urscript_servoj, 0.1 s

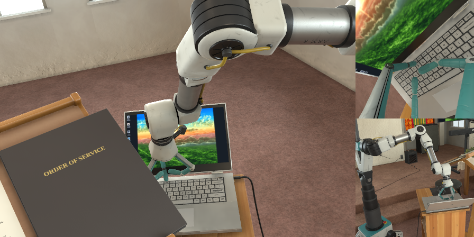R joints 109 21 134 101 80 21 0, 360 -699 755, -11 -29 -95, 33 89 -31, 9, tips 0 0 200, 14 8 146, -14 8 146. Torso joints 340. Base. Camera 770 84 1472, -46 -74 -50, -81 58 -12
servoj([1.9051, 0.3632, 2.3372, 1.7646, 1.3891, 0.3597, -0.0047])
rq_move(242)
set_thumb([0.000, 0.000, 0.200])
set_index([0.014, 0.008, 0.146])
set_middle([-0.014, 0.008, 0.146])
set_torso([0.340])
set_base([0.000, 0.000, 0.0000])

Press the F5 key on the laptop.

servoj([1.8736, 0.3669, 2.3457, 1.7411, 1.3820, 0.3661, 0.0154])
set_index([0.014, 0.007, 0.146])
set_base([0.000, 0.000, 0.0002])
